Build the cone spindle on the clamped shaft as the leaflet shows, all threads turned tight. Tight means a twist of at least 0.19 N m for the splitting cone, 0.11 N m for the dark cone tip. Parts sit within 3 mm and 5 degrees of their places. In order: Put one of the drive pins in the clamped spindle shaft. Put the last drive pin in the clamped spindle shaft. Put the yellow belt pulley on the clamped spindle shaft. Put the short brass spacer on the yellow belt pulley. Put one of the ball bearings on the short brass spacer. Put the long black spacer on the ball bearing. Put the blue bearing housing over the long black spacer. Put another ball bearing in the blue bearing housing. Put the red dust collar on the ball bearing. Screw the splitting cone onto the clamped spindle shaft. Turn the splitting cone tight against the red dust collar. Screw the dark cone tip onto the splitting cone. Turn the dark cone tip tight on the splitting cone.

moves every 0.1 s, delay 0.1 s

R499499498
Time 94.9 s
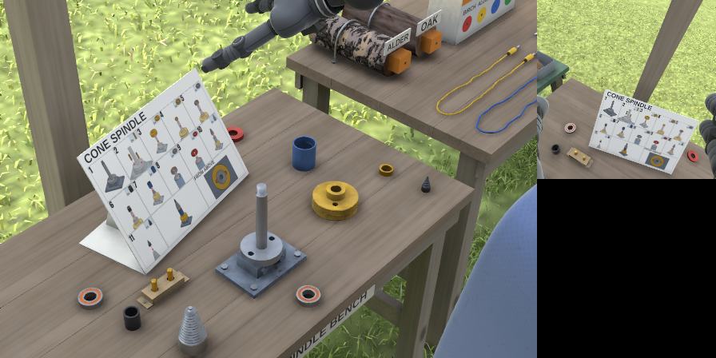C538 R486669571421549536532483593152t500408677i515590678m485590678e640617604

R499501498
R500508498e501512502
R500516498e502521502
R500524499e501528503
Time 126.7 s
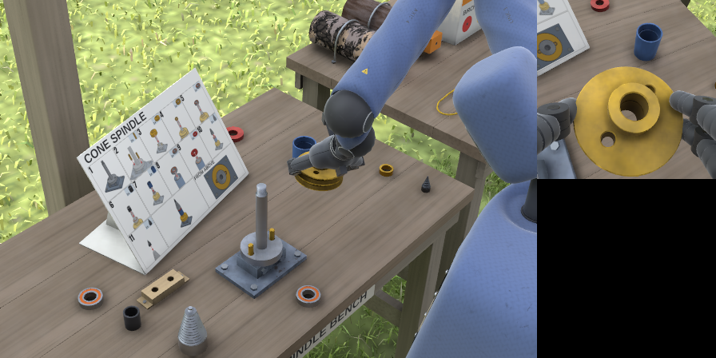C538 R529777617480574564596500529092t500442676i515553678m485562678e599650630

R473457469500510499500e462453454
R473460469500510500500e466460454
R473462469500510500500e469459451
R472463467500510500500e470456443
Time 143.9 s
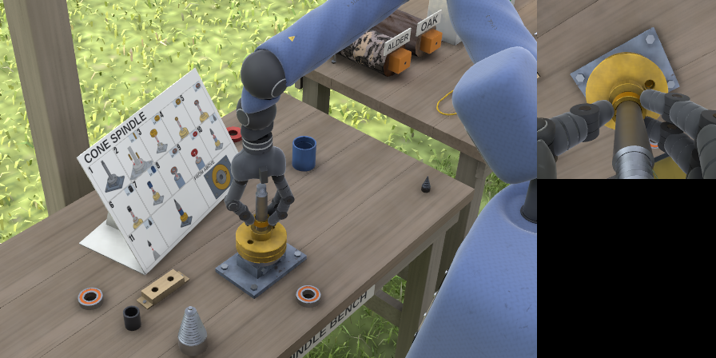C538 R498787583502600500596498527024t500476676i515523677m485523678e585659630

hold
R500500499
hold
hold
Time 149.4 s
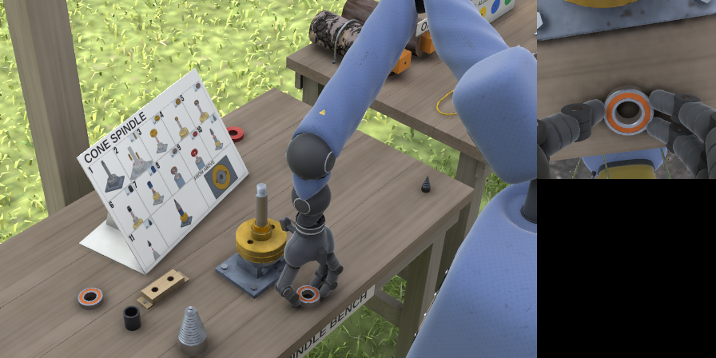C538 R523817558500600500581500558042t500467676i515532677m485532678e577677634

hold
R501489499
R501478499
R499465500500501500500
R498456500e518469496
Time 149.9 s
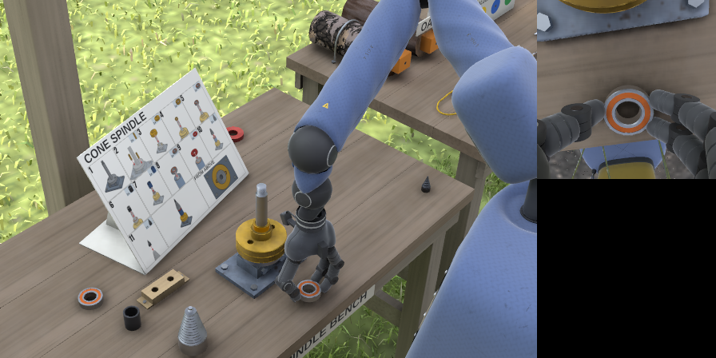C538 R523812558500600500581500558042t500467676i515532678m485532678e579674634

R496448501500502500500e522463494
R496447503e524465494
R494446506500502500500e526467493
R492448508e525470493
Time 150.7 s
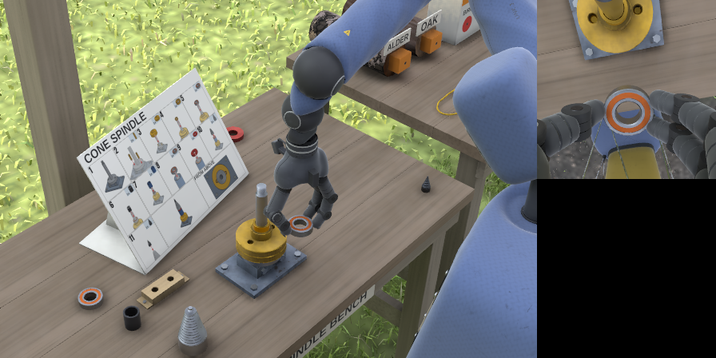C538 R516768565500600500584500554042t500467676i515532678m485532678e598644627

R474462526500502500500e508485493
R471470528
R469481530
R471493528501501500500
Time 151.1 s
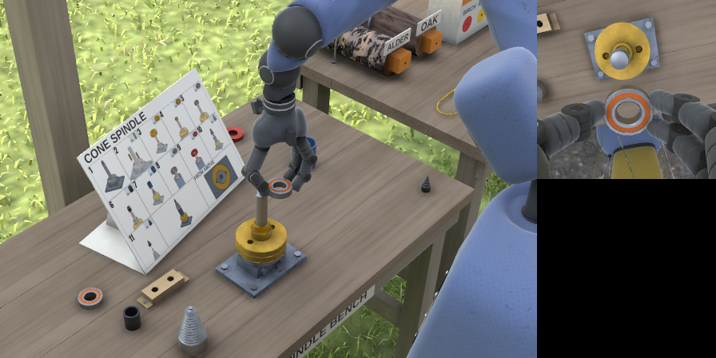C538 R505755576500600499585501553042t500467676i515532678m485532678e600640625

R478503521
R487508512501501500500
R496506504
hold
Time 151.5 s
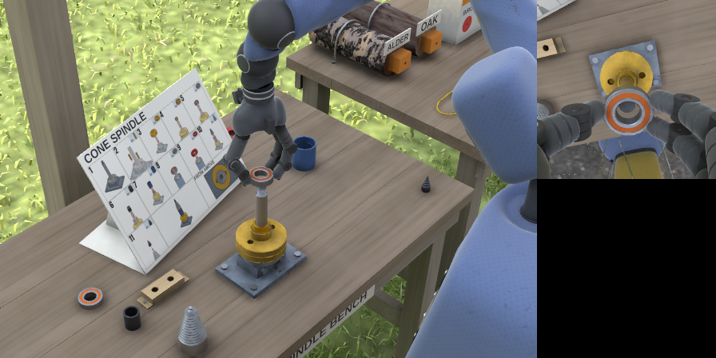C538 R497757584501600499586500551042t500467676i515532678m485532678e595642624

hold
hold
R499499498
hold
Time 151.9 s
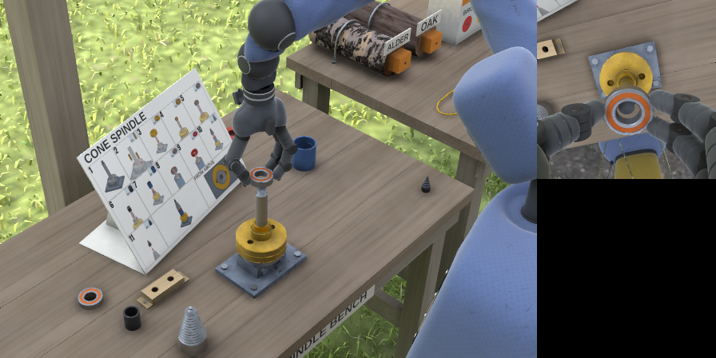C538 R497757584500600500586500551042t500467676i515532678m485532678e595642625

R499499498
R499499498
hold
hold
hold
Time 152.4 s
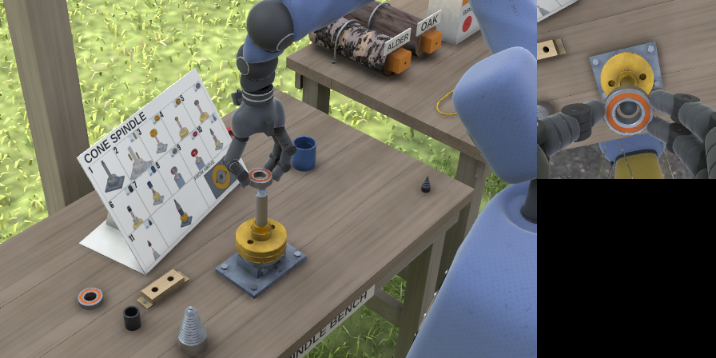C538 R497757584500600500586500551042t500467676i515532678m485532678e594642624

R501502497e498500499
R502507495501500499500
R501512495
R500515497500500499500
R501514499
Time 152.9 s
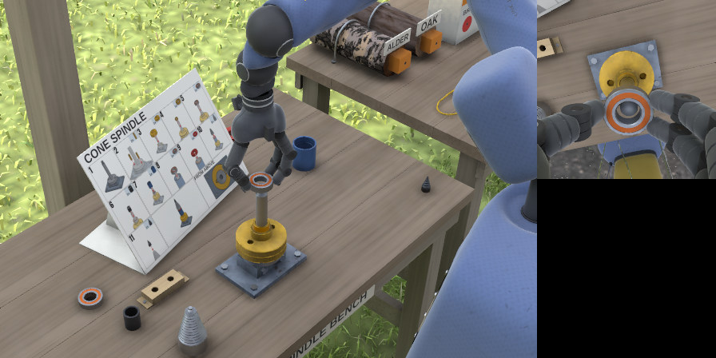C538 R497761583501600501586499551042t500467676i515532678m485532678e592642624

R501510499
R501511498
R500515498
R499525498
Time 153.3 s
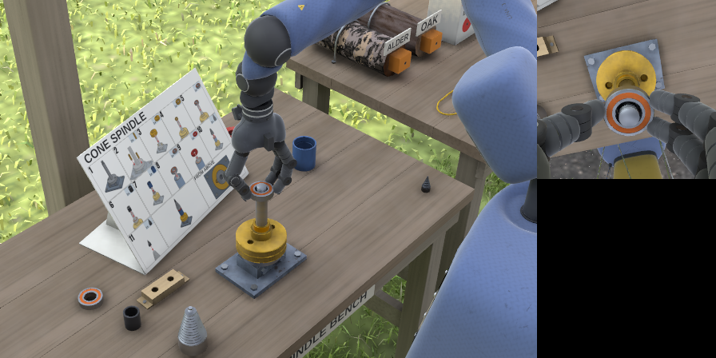C538 R498766583502600500586499551042t500468676i515532678m485532678e591646626

R499532499e491519507
R500534499e491520507
R500530499e493518507
R500520498
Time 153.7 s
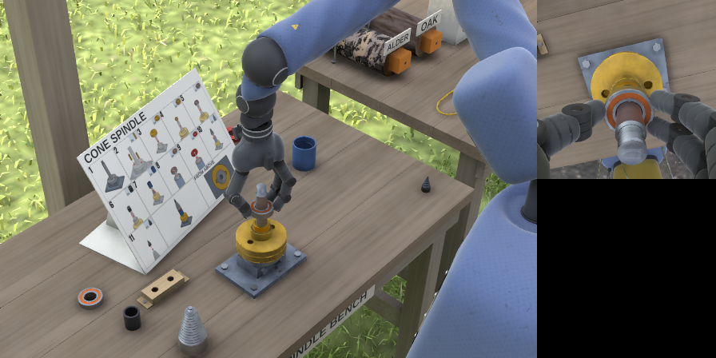C538 R498779583502600500586498551042t500468676i515532678m485532678e587652628

R500510498
hold
R500500499
hold
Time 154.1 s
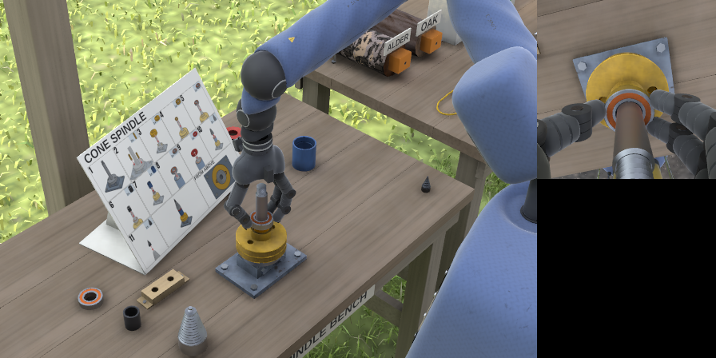C538 R498785583502600500586499551042t500468676i515532678m485532678e585656629

hold
Rt500514496i500488497m500488497
R500499499t500499500i500499500m500499500
R500498498t500499500i500501500m500501500
Rt500498500i500503500m500503500
R500498499t500497500i500503500m500503500
R500498499t500497500i500503500m500503500
Rm500503500
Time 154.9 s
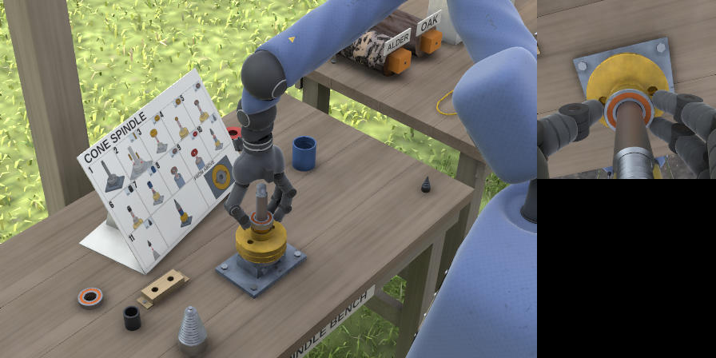C538 R497785583502600500586499551051t500463676i515537678m485537678e585656629

Rt500498500i500502500m500502500
Rt500498501
hold
R500498499
R501498499t500499500
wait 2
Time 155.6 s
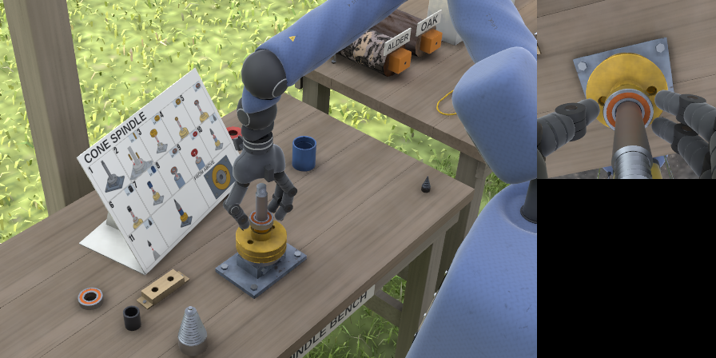C538 R498785583502600500586499551055t500461677i515538678m485538678e585656629

hold
R500486499
R500472499
R500457499
R499449498501500500500e514473490
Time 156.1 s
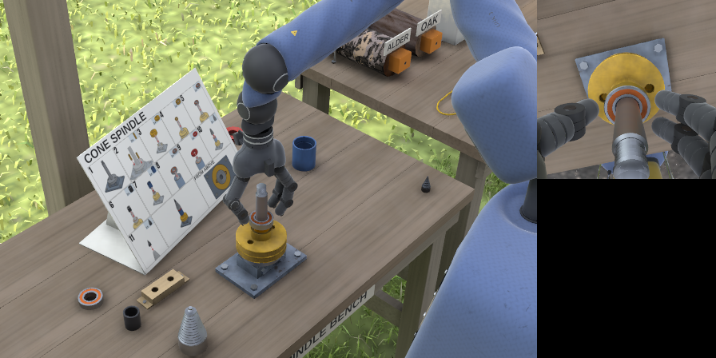C538 R498777583501600500586499551055t500460677i515538678m485538678e589651628

R495446493503499502500e510468485
R489449486505498504500t500504500i500496500m500495500e503469482
R478462475506497505500t500505500i500495500e487475480
R468478466507497506500t500505500m500495500e470482476
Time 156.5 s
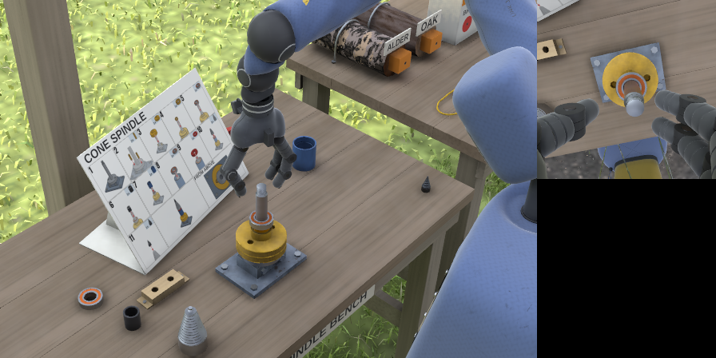C538 R495756580497600505585500553052t500462677i515536678m485536678e590637620

R462494460508497506500t500501500i500499500m500499500e458489474
R461505459508497506500t500508498i500494499m500493499e453495474
R462513461507497506500t500503500i500497500m500498500e451500474
R463517462507497507500t500507499i500494499m500494499
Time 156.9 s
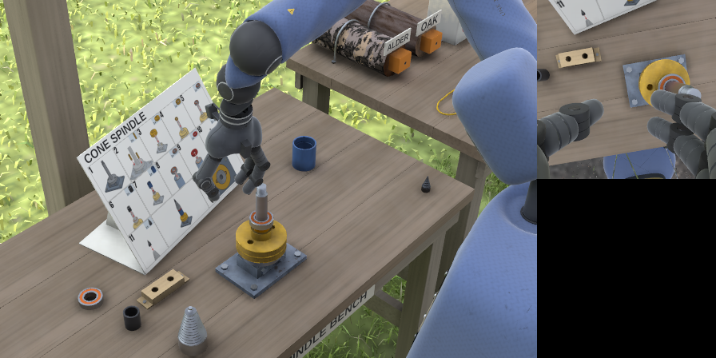C538 R481754566489598514583501556044t500466676i515533678m485532678e575634611

R464521463508497507500t500498501i500500501m500501500
R465524464508497507500
R465527466508497507500e449512467
R465530468508497507500i500501500e449515464
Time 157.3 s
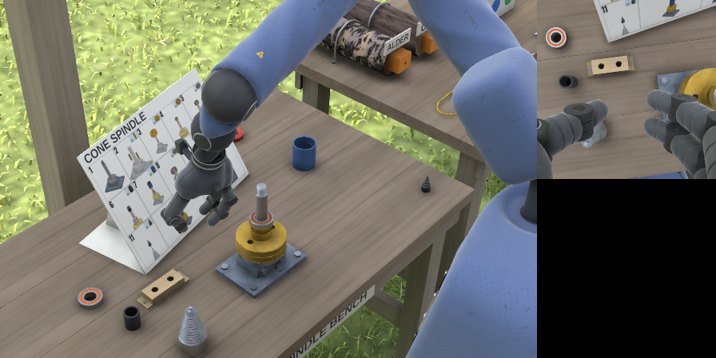C538 R465763551480595524580502560039t500469676i515530678m485530678e554636598

R465533470508497506500e450518463
R466537472508497506500e451523463
R468539476508497507500e454526463
R470542481508498507500
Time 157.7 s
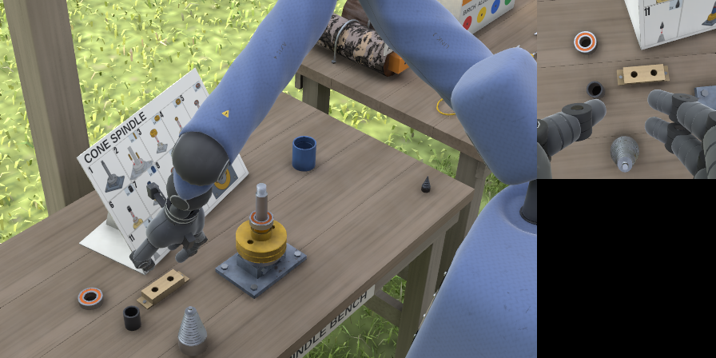C538 R450777539472590533578501563041t500467677i515531678m485531678e532642581

R474543487508498506500
R479541494507497505500
R487532499505498504500
R493521502504499503500
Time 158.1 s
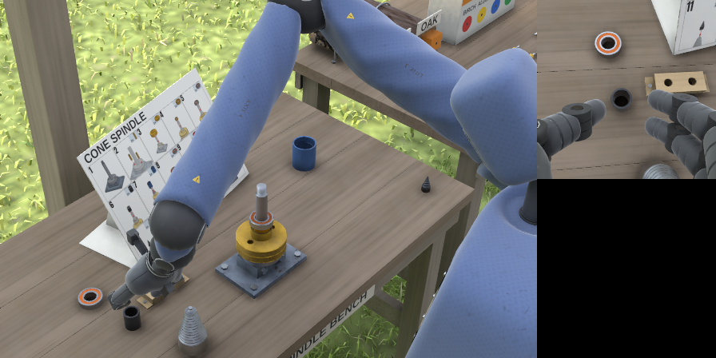C538 R439794533464584542576500565041t500467677i515531678m485531678e516654567

R498510502502499502500
R500502500
R501499500500500501500
hold
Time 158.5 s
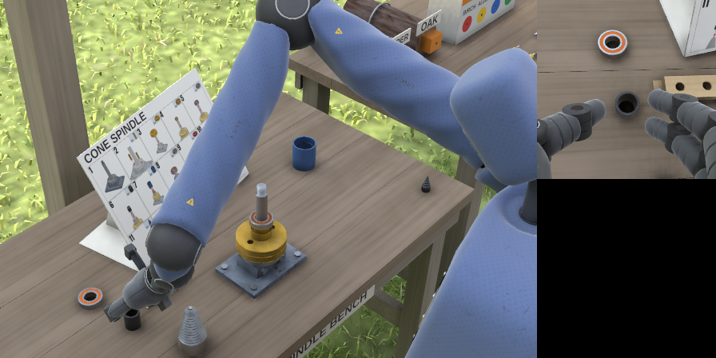C538 R437800533461581544575500567041t500467677i515531678m485531678e513659565

hold
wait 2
R501499500
hold
R501499500
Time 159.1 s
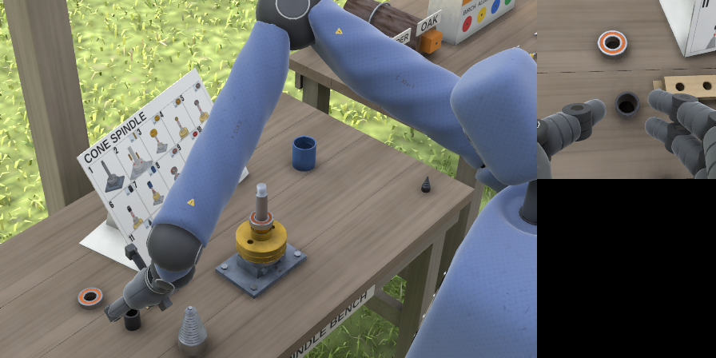C538 R437800534461581544575500566041t500467677i515531678m485531678e513659565

hold
hold
hold
R498509501
R495520504
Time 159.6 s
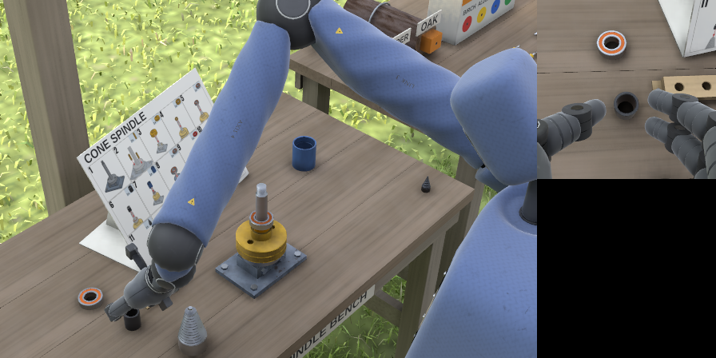C538 R437800534461581544575500566041t500467677i515531678m485531678e513659565

R494527506e492530509
R494526506t500504500i500496500m500497500e494537517
R496520505t500505500i500495500m500496500e496531515
R498513503m500496500
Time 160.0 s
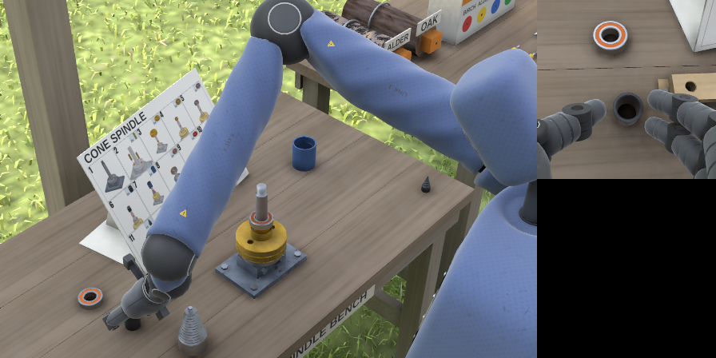C538 R434810536461581544575500566040t500468677i515530678m485530678e510669568

R499505501t500506498i500495498m500496499
R500501499t500501500i500499500m500498500
hold
Rt500498501i500501501m500497501
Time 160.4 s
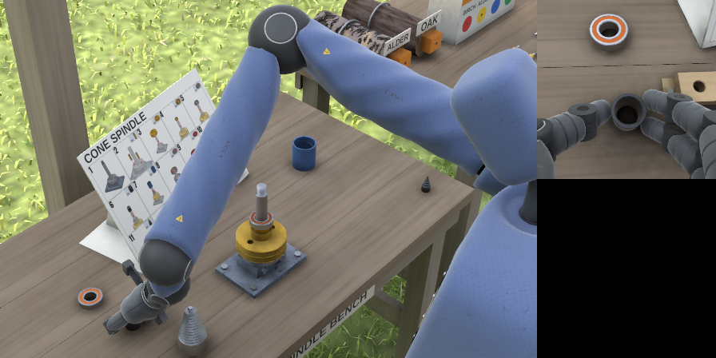C538 R433814537461581544575500566029t500474676i515525677m485526677e509674570

Rm500496500
Rt500501500i500499500m500501500
Rt500510497i500492498m500495498
Rt500516494i500488496m500490496
Rt500511496i500492497m500492497
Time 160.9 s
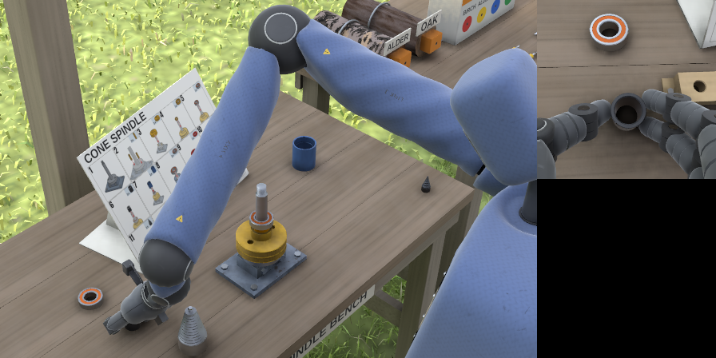C538 R433814537461581544575500566026t500475676i515524678m485524678e509674570

Rt500512496i500490497m500490497
Rt500514495i500489496m500488496
Rt500516494i500487496m500487496
Rt500517494i500486496m500486496
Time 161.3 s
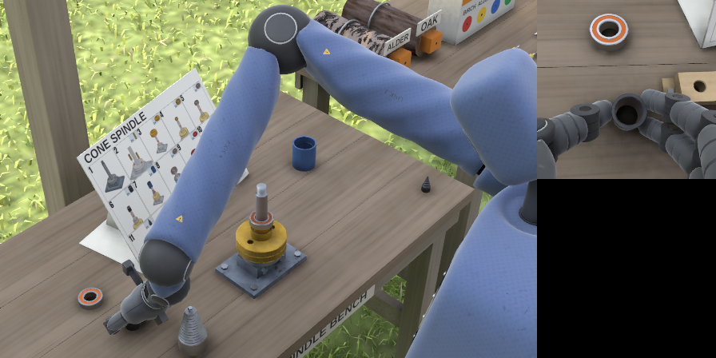C538 R433814537461581544575500566024t500476675i515523677m485524677e509674570

Rt500518494m500485496
R501493499t500519493i500486495m500485495
R501484500i500485495m500484495
R505472503500499500500t500519492m500484494
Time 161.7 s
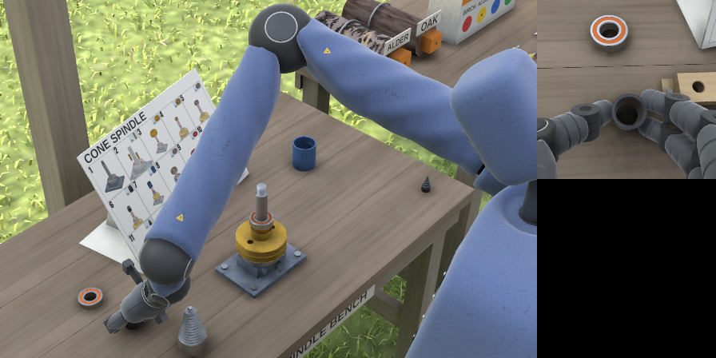C538 R434811537461581544575500566024t500476676i515523677m485523678e510672570

R511463507500498500500t500520492i500484494m500483494
R519457512500498500500t500522491i500482494m500481493
R525457515500498500500t500524490i500481493m500480493
R530458519500498500500
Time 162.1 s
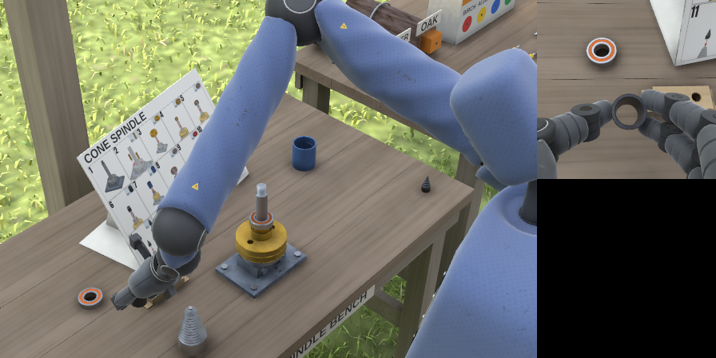C538 R441795542459581543573500569023t500477676i515522677m485523677e520659578

R532461520500498499500e536467526
R533463521500498499500e538469525
R534464521500498500500e541471527
R536466522500498500500
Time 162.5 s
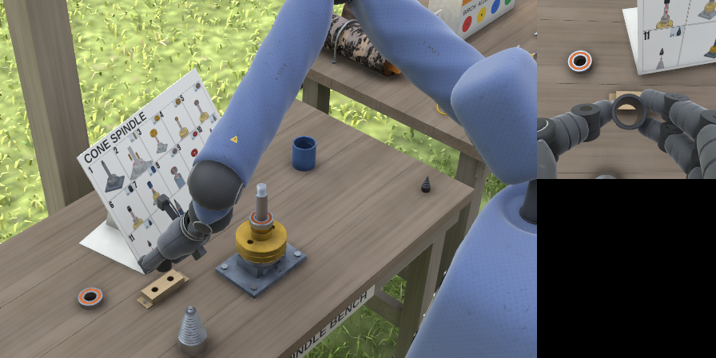C538 R454780551458581541570501571023t500477676i515522677m485523677e536645589

R536466523500498499500
R537467524500498499500
R537469523500498499500
R537471524501498499500e553482525
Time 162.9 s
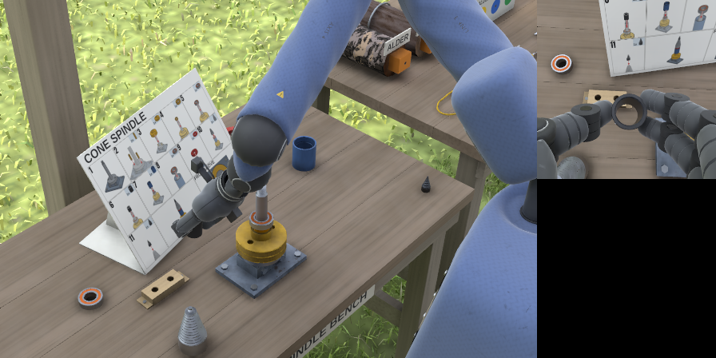C538 R468768560457581539568501573023t500477676i515522677m485523677e552638598

R538472524501498500500e556484524
R540473524500498500500e561488526
R540475525500498499500e563493527
R539479526500498499500e562498526
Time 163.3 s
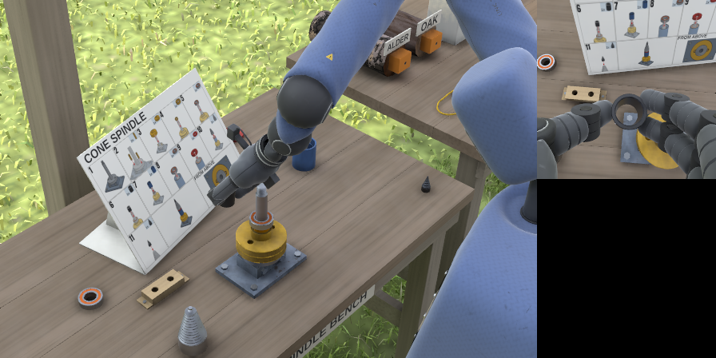C538 R486755572455581538565501576023t500477676i515522677m485523678e582630611

R537485524e558504525
R531494519500499499500e546508521
R520504511500499499500e526511515
R509506505
